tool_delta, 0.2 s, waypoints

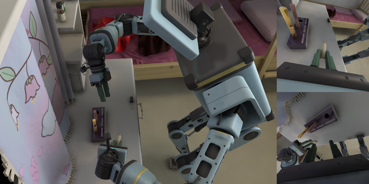R -134 900 807, 21 88 -44, 28 38 88, 44. L -75 1004 628, 13 57 81, 99 0 -15, 17. Base. Camera 1805, 1 73 68, 100 -2 0

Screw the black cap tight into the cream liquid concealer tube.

R484532495519494462502 L501500500500500500483 B500500500
